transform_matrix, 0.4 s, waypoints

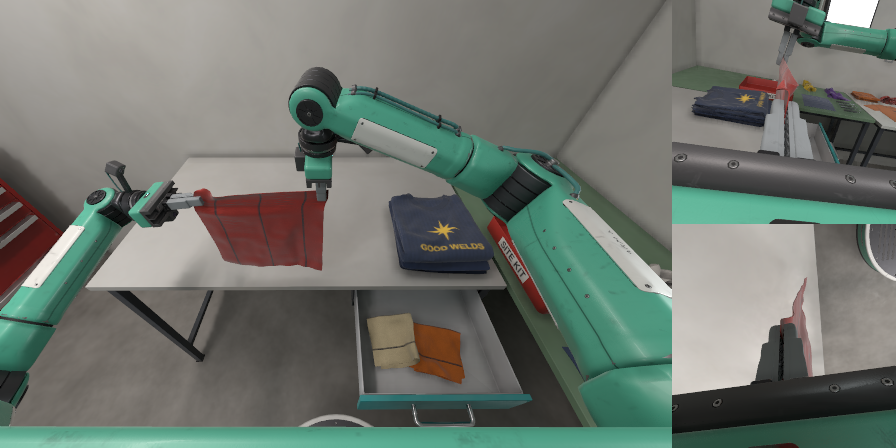R 570 34 1127, 14 0 -99, -99 -1 -14, 2. L 566 312 1113, 1 -99 11, -100 -1 1, 2. Base. Head 0 45. Camera 137 2 1468, 70 0 -71, 0 -100 0
right matrix: 0.009 -0.990 0.139 0.570 -1.000 -0.009 0.005 0.034 -0.003 -0.139 -0.990 1.127; gripper: 0.002
left matrix: 0.011 -1.000 0.008 0.566 0.114 -0.007 -0.993 0.312 0.993 0.012 0.114 1.113; gripper: 0.002
base: 0.000 0.000 0.000
head: 0.001 0.785

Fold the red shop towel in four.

right matrix: 0.009 -0.989 0.147 0.572 -1.000 -0.009 0.004 0.033 -0.002 -0.147 -0.989 1.121; gripper: 0.000
left matrix: -0.007 -1.000 0.015 0.568 0.106 -0.015 -0.994 0.313 0.994 -0.005 0.106 1.106
head: 0.001 0.786
